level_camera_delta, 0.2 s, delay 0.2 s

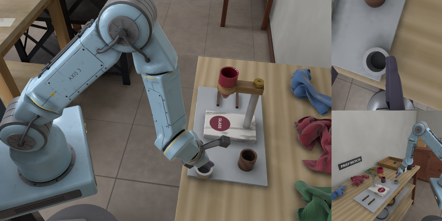R 125 769 509, 55 81 20, 32 1 -95, 72. Base. Camera 890, 0 73 68, 100 1 0

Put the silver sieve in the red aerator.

R499531499500502500500 B500500500
